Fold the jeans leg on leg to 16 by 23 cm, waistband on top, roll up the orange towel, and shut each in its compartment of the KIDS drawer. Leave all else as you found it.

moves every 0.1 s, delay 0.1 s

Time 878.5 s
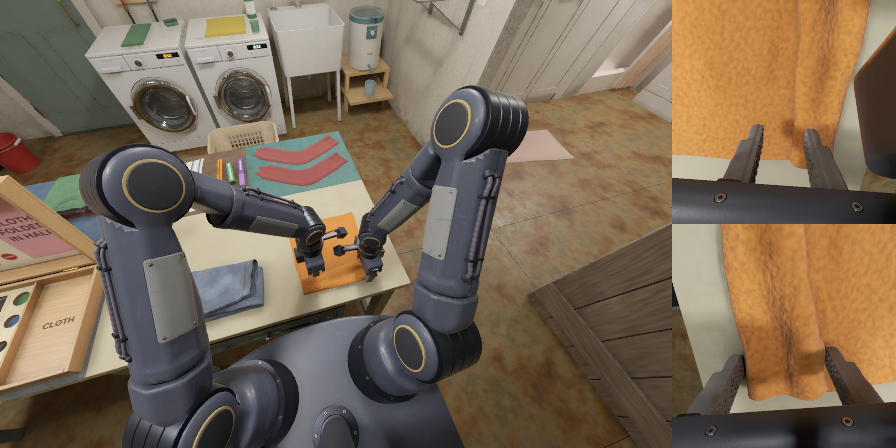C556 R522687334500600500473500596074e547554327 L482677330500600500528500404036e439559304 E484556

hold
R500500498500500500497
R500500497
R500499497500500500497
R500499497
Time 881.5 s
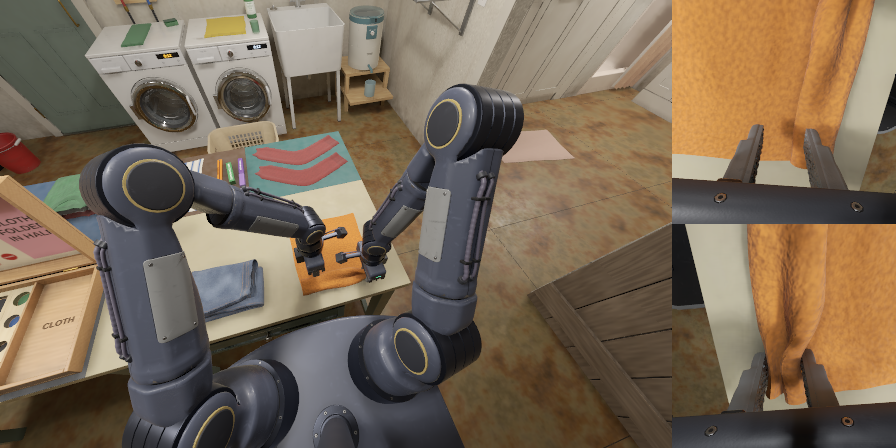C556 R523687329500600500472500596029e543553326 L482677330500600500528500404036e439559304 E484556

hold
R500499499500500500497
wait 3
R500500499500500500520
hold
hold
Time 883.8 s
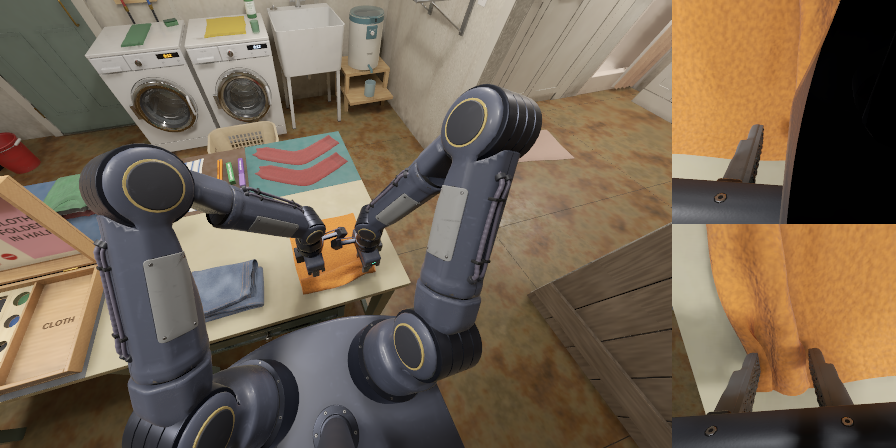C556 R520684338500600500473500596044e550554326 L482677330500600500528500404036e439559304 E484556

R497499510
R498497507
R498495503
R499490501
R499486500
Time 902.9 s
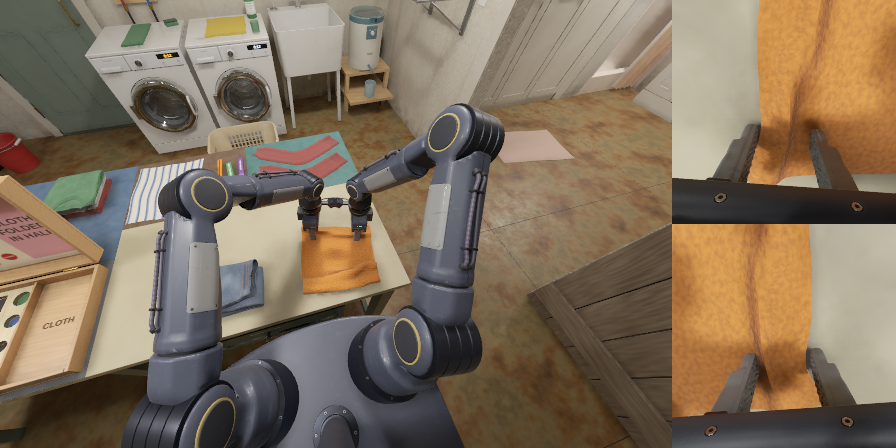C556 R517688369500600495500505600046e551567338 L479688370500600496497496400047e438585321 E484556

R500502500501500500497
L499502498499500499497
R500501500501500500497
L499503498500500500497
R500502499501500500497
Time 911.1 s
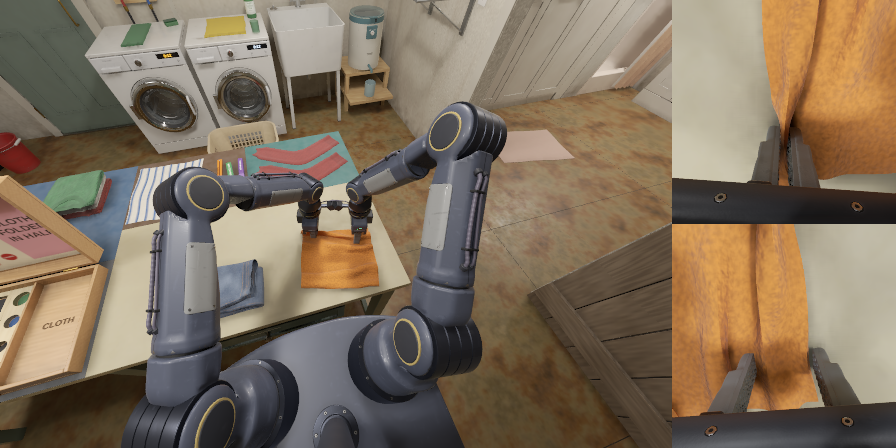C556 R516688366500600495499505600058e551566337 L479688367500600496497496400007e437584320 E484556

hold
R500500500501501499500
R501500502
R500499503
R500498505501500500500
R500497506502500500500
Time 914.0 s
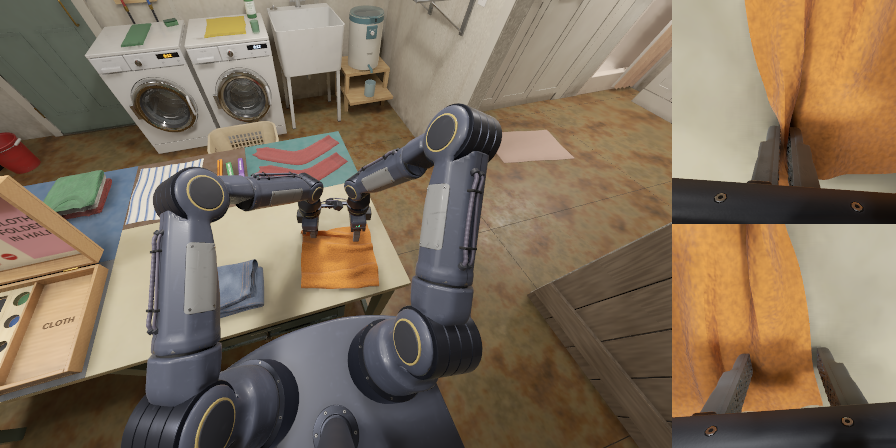C556 R516688369500600496496504600058e550567338 L479688367500600496497496400007e437584320 E484556

R499502498501500500508
hold
R500501498501500500497
hold
R500502499
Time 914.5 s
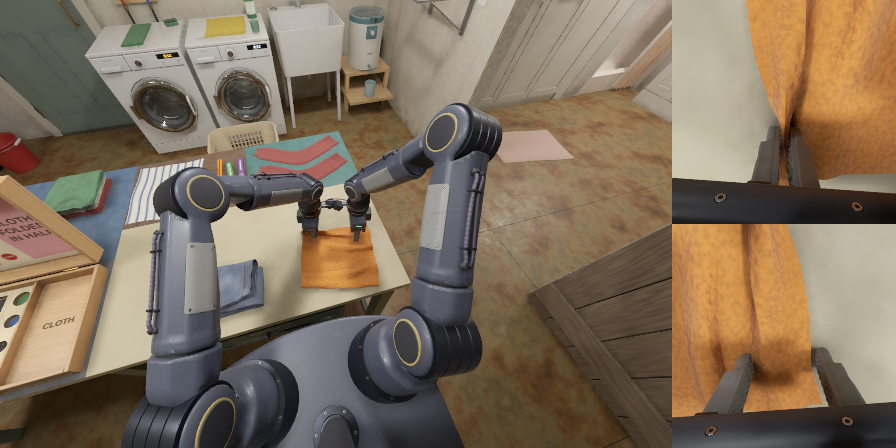C556 R516688369500600497495503600056e550567338 L479688367500600496497496400007e437584320 E484556

R500502499500500500500
R500502500500500500497
hold
R500502499501500500497
hold
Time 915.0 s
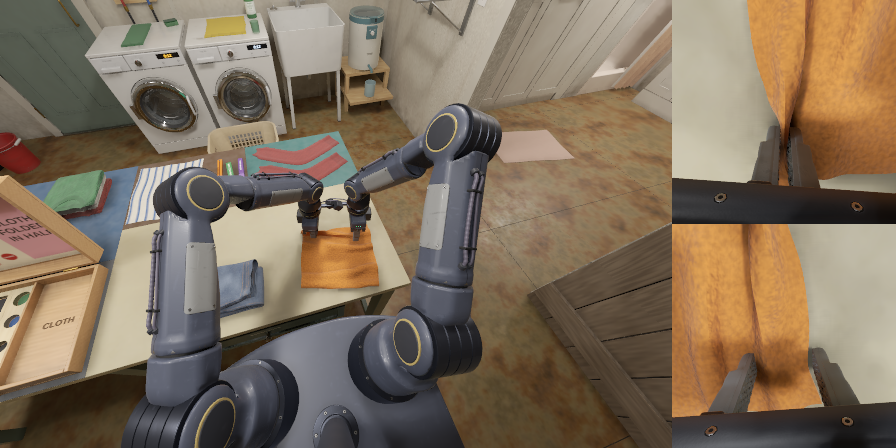C556 R516688369501600496495504600047e550567338 L479688367500600496497496400007e437584320 E484556

R500501500501500500497
hold
R500502500501500500497
hold
R500502499501500500497
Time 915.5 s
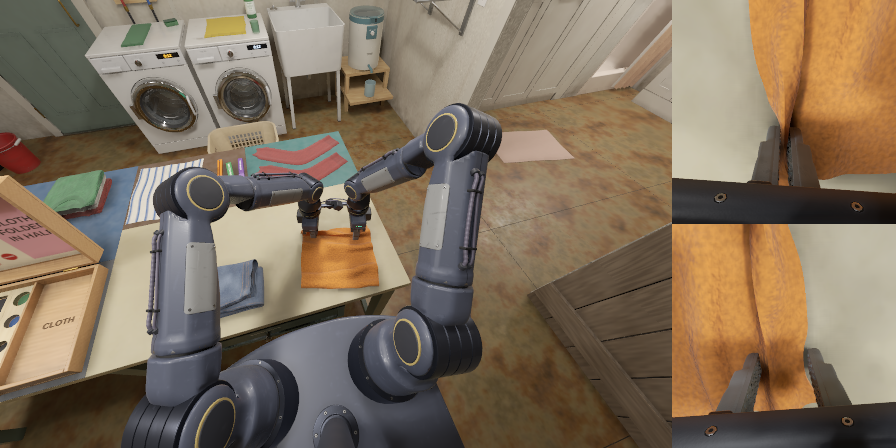C556 R516688369501600496495504600042e550567338 L479688367500600496497496400007e437584320 E484556

hold
R500501500501500500497
hold
R499502500501500500497
hold
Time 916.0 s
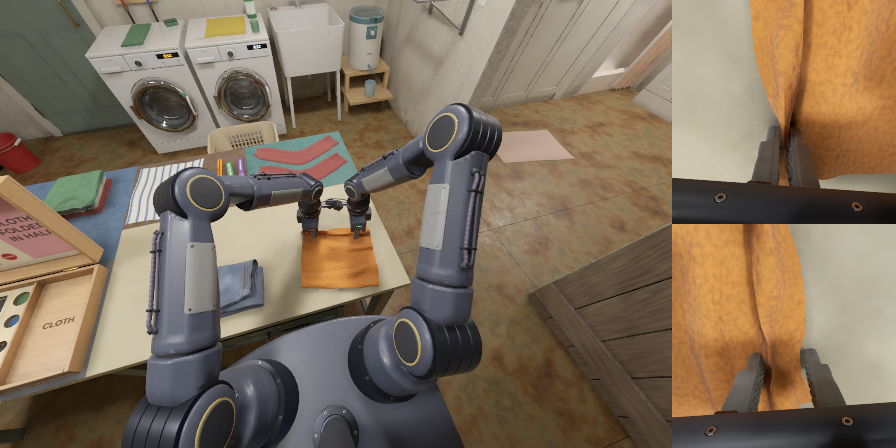C556 R516688369500600496496504600033e550567338 L479688367500600496497496400007e437584320 E484556

R500502499501500500497
hold
R500501499500500500497
hold
R500502500501500500497
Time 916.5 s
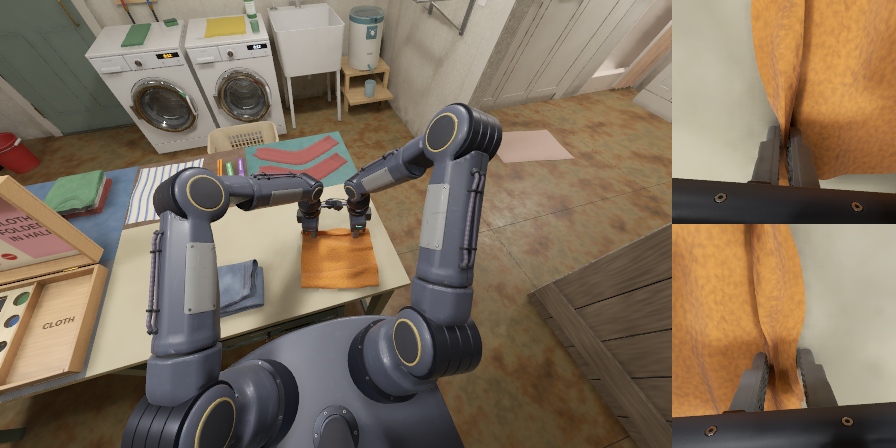C556 R516688369501600496496504600028e550567338 L479688367500600496497496400007e437584320 E484556

hold
R500502500501500500497
hold
R500502499500500500497
hold
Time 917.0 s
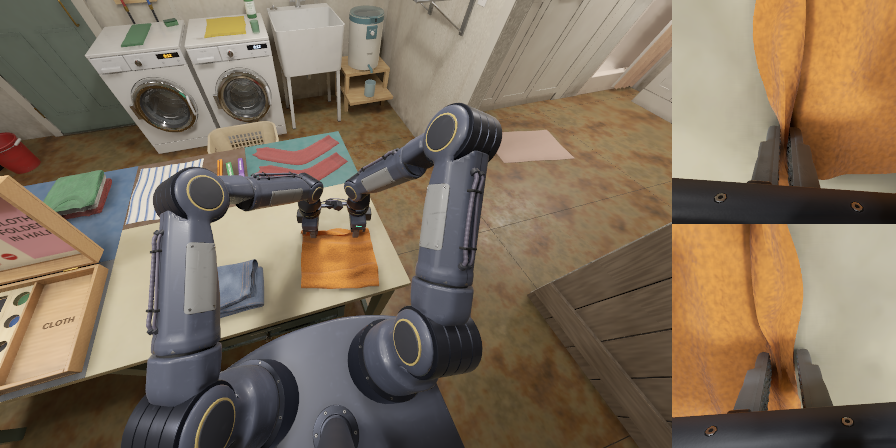C556 R516688369501600497496503600020e550567338 L479688367500600496497496400007e437584320 E484556

R500502499501500500497
hold
R500502500501500500497
hold
R500502500500500500497
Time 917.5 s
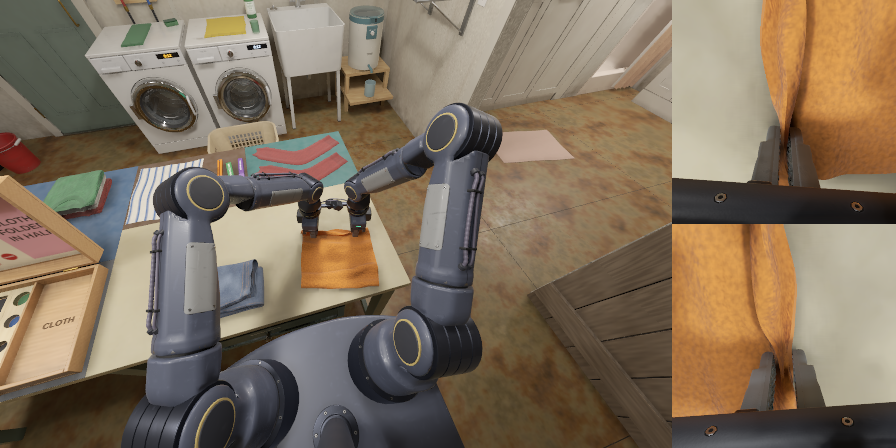C556 R516688369500600497496503600015e550567338 L479688367500600496497496400007e437584320 E484556

hold
R500501499500500500497
hold
R499502499501500500500
hold
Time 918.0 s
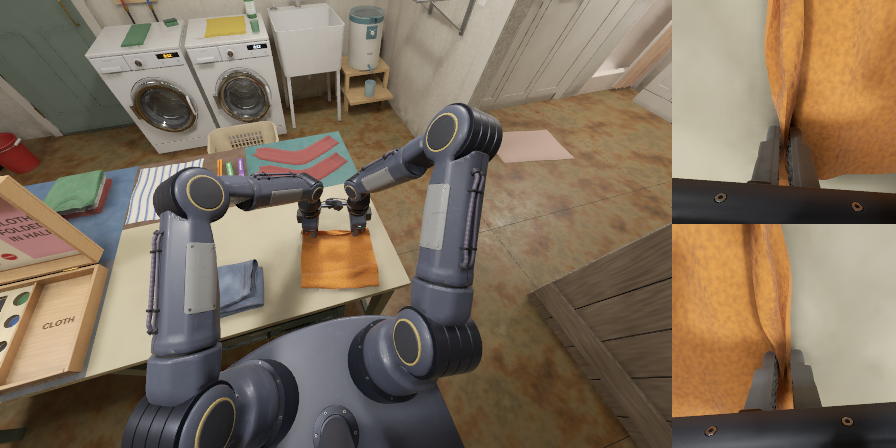C556 R516688369500600496496504600011e550567338 L479688367500600496497496400007e437584320 E484556

hold
R500502499
R500502498
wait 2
R500502497
hold
R500502497
R500502497
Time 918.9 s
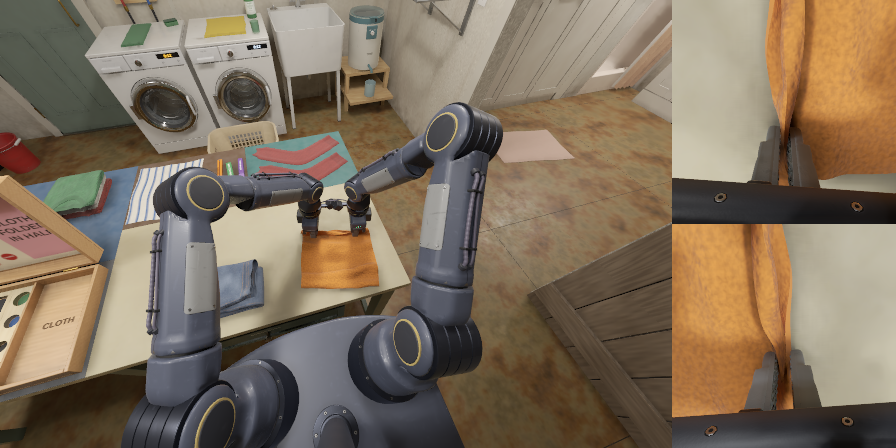C556 R516688369500600497496503600011e550566338 L479688367500600496497496400007e437584320 E484556

R500502496
hold
R500502497
R500502497
hold
R500502497
R500502496
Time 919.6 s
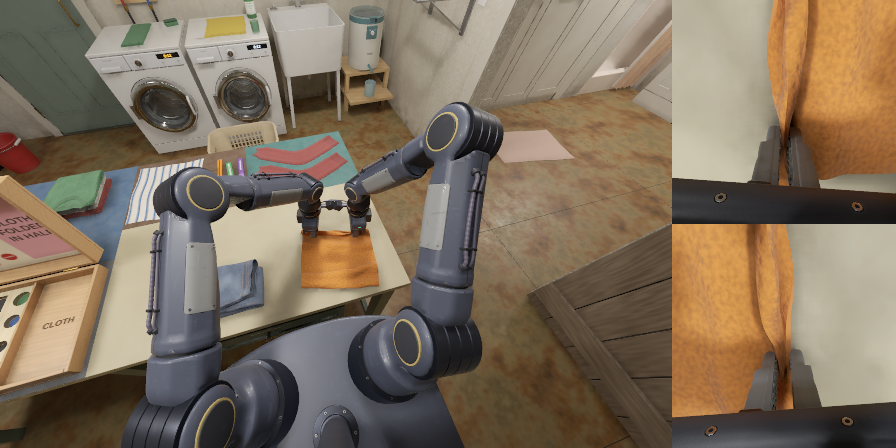C556 R516688368500600497496503600011e550566338 L479688367500600496497496400007e437584320 E484556

hold
hold
R500501497
R500502496
hold
R500502496
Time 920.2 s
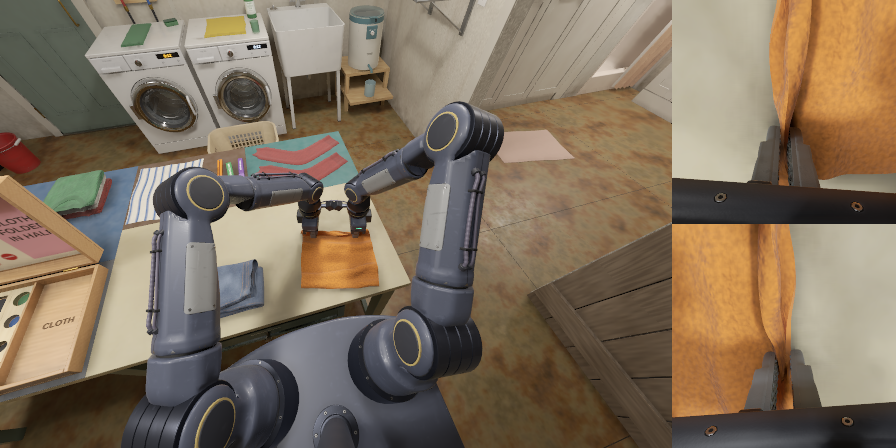C556 R516688367500600497496503600011e550566337 L479688367500600496497496400007e437584320 E484556

hold
hold
R500501497
hold
R499502497
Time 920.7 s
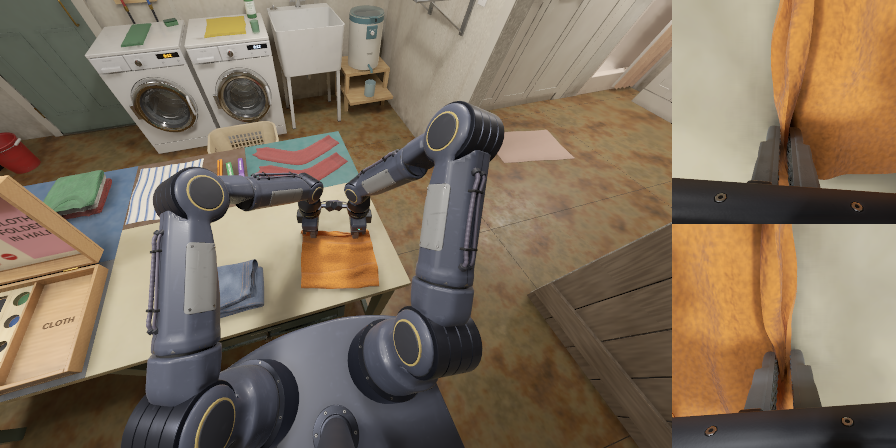C556 R516688367500600497496503600011e550566337 L479688367500600496497496400007e437584320 E484556

hold
hold
hold
R500502498500500500494
R500502498500500500494
R500501498500500500494
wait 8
R500500500 L499500498
R499494501 L499494499501499500500
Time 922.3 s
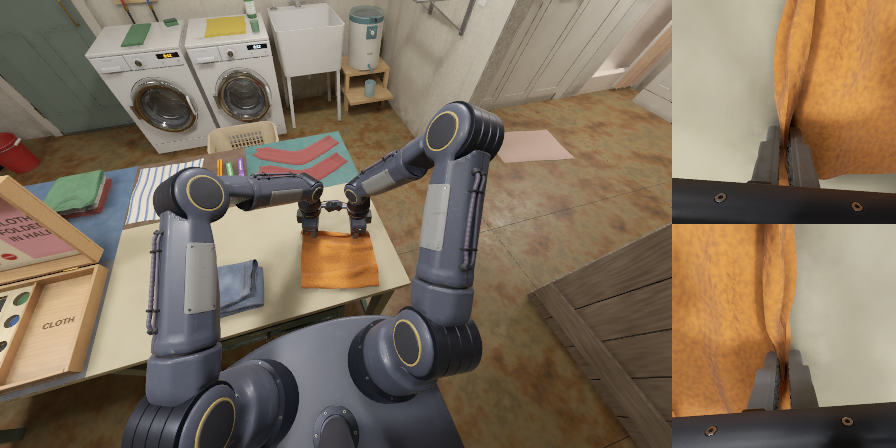C556 R516688366500600497496503600008e550565337 L479688367500600496497496400007e437584320 E484556

R498486503501501500500 L498487500
R497476505502502501500 L497476502503497500500
R496469506503502501500 L496469503504496500500
R495466508504500500500 L495466504504496500500
R494467510504498500500 L495468506503497500500
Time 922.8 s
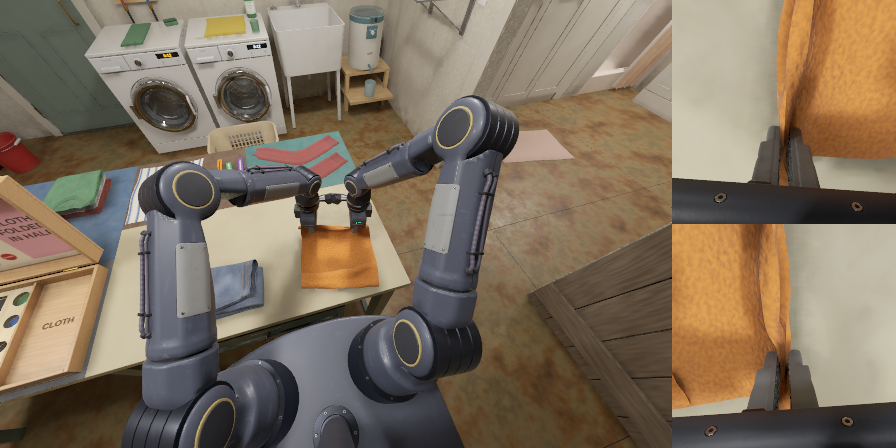C556 R515679368499600499497501600008e551561332 L478679368500600500501500400007e436577317 E484556

R493468513504497500500 L494468508504497501500
R493468514504497500500 L493469509505496501500
R492468514505497500500 L492469509504496500500
R492469514505497501500 L491470510504497500500
R492470515504496501500 L491471511504497501500
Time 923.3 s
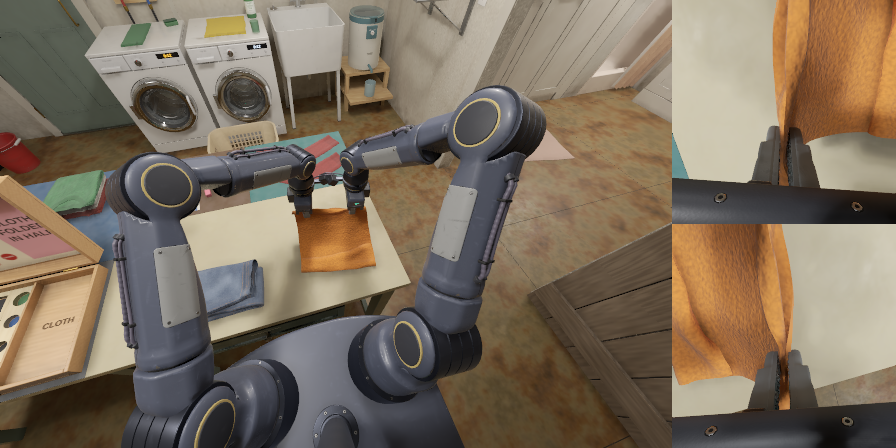C556 R511661376499600507493493599008e553554326 L475662372499600507508507401007e434568311 E484556

R491469516504496500500 L492470511505496501500
R491468516505497500500 L492469512505496500500
R491469515505497500500 L492470511504497500500
R492469515505497501500 L492470511504497501500
R492469515505497501500 L493470510504497501500
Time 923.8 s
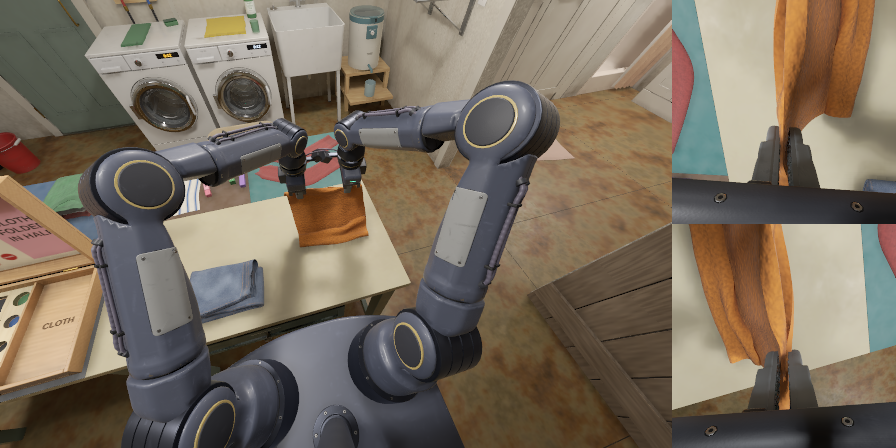C556 R507645384498599514486485598008e553551322 L470646379498599515514515402007e433563306 E484556

R493469514504497501500 L493469510505497501500
R492468514504496500500 L492468510505497501500
R492468514505497500500 L493469510504497501500
R492468514505497501500 L493468510504497501500
R492468513504497501500 L493468510504497501500
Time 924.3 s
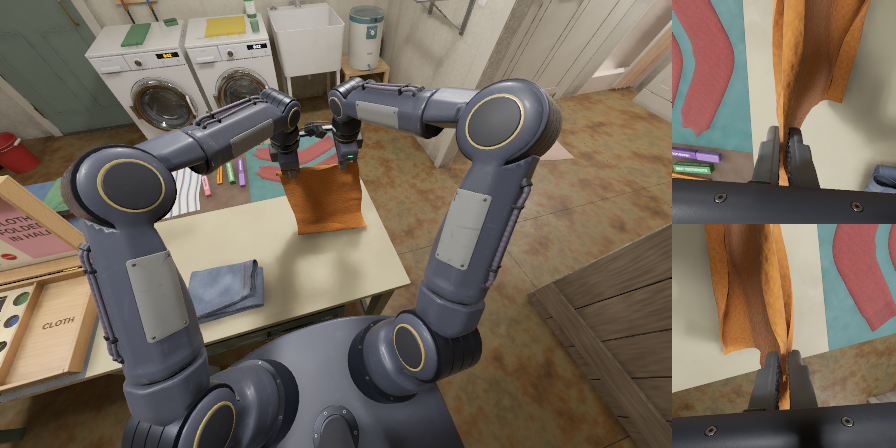C556 R503629393496598522481478596008e552550320 L467630385495597522519523404007e434559303 E484556

R492469513504497501500 L492469510504497501500
R492468514505497501500 L492469510504497501500
R492468514505497501500 L493469510504497501500
R493468513504497501500 L493468510504497501500
R493469513504498501500 L493470510504498501500
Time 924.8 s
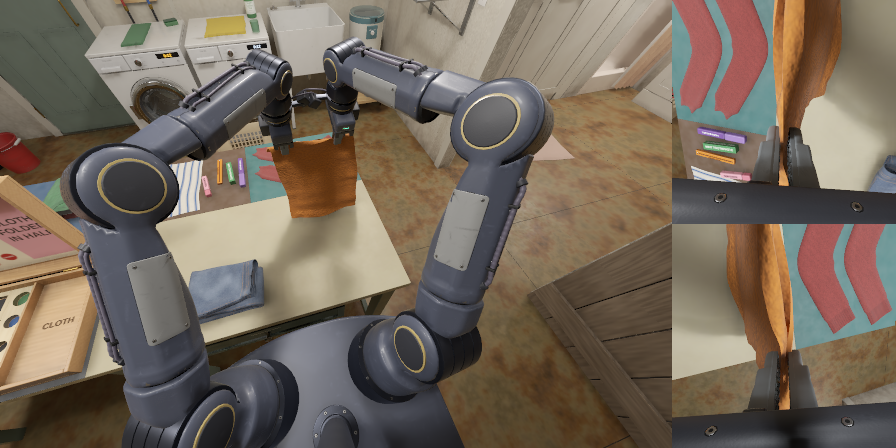C556 R499612401492596528477471593008e550550321 L463613391492596529523530407006e436558302 E484556

R493474511504498500500 L495475508503498501500
R495482507503498500500 L496482505502498500500
R498490503 L498489502
R499496500 L499496500501500500500
hold
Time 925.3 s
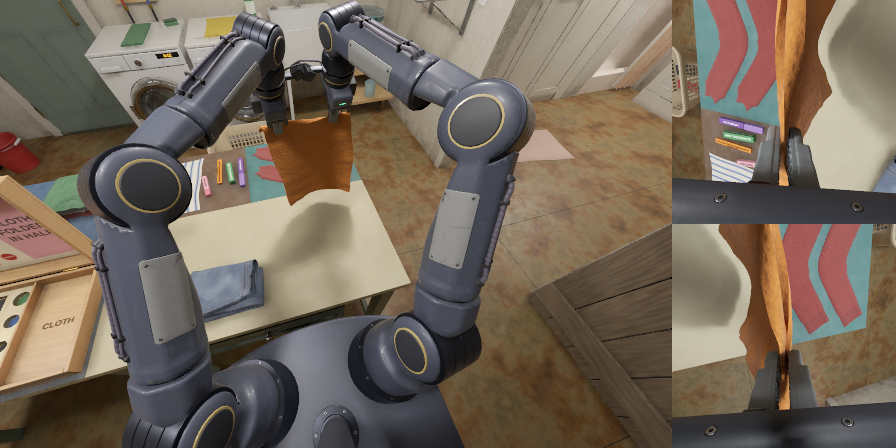C556 R496600406490594532474466591007e546551322 L461601395491594532526534410006e439558303 E484556

hold
hold
hold
hold
hold
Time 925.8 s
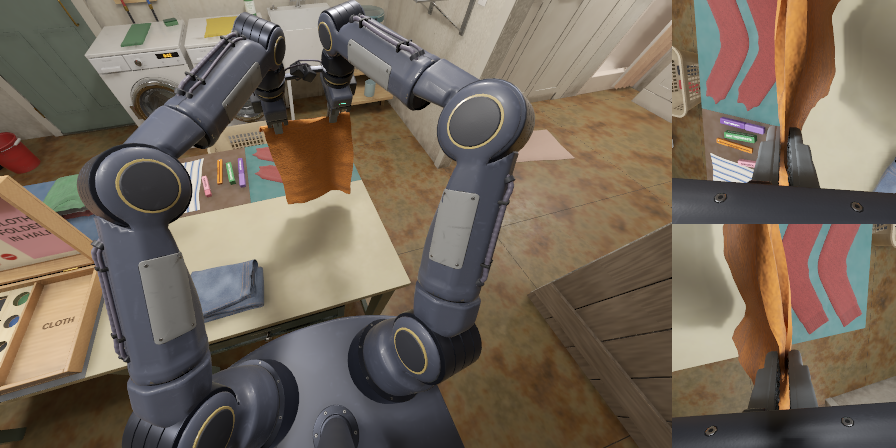C556 R496600406490594532474466590007e546551322 L461602395491594533526534410006e439558303 E484556

hold
hold
hold
hold
hold
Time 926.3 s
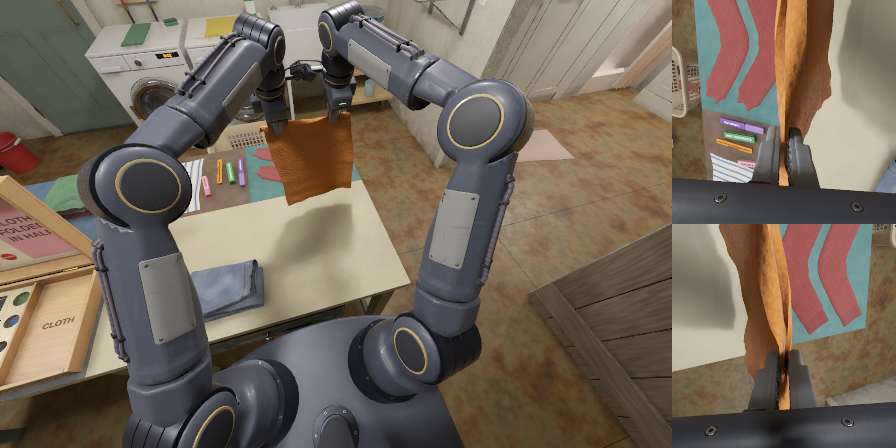C556 R496600406490594532474466590007e546551322 L461602395491594533526534410006e439558303 E484556

hold
hold
hold
hold
hold
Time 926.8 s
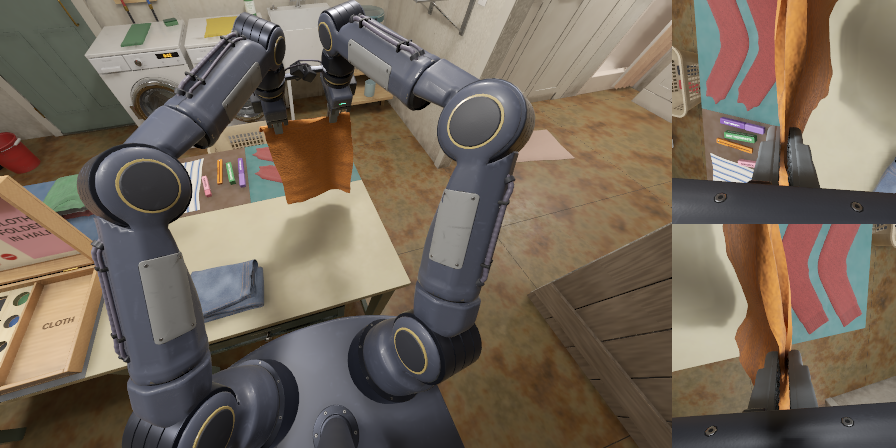C556 R496600406490594532474466590007e546551322 L461602395491594533526534410006e439558303 E484556

hold
hold
hold
hold
hold
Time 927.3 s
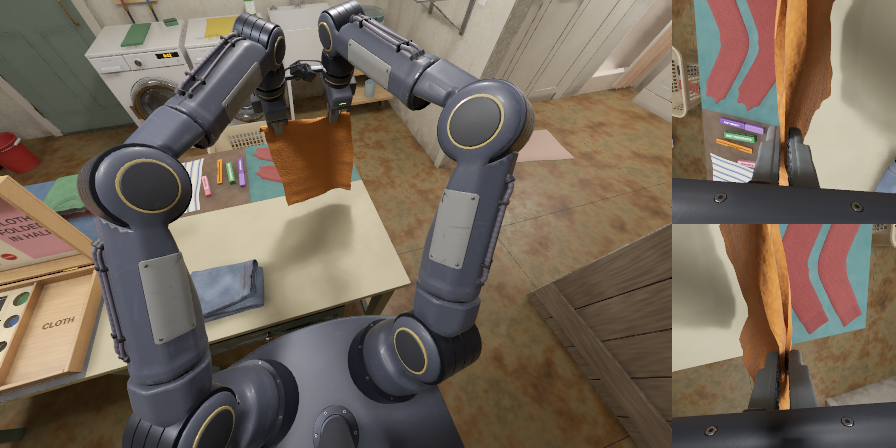C556 R496600406490594532474466590007e546551322 L461602395491594533526534410006e439558303 E484556

hold
hold
hold
hold
hold
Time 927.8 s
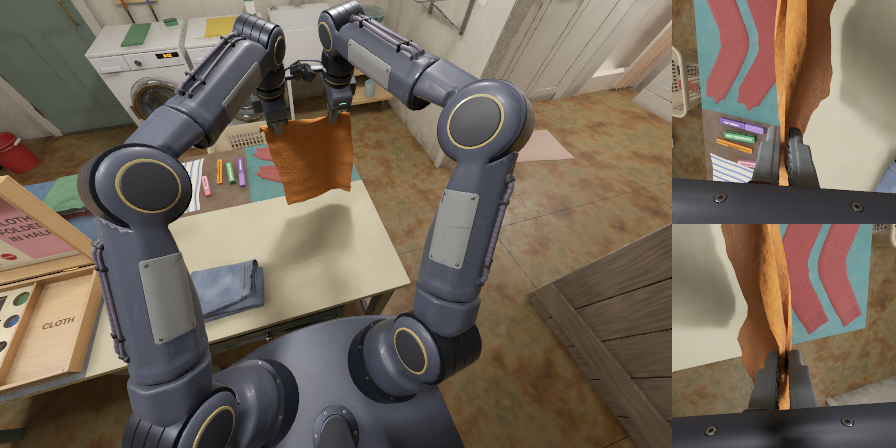C556 R496600406490594532474466590007e546551322 L461602395491594533526534410006e439558303 E484556

hold
hold
hold
hold
hold
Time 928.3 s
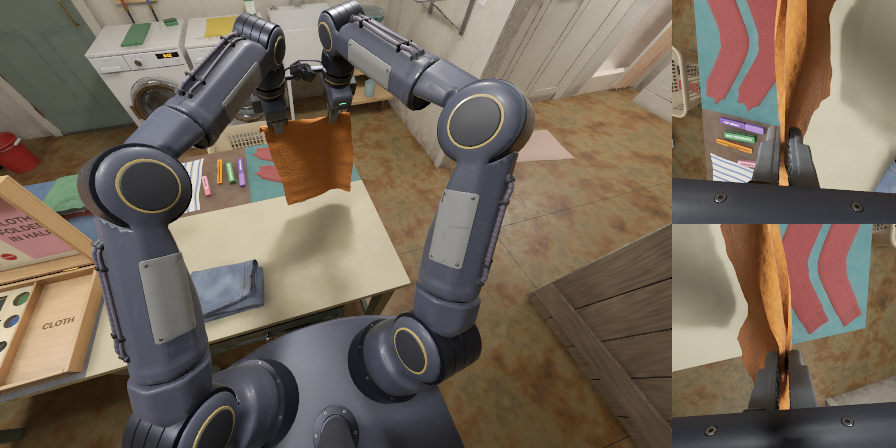C556 R496600406490594532474466590007e546551322 L461602395491594533526534410006e439558303 E484556

hold
hold
hold
hold
hold
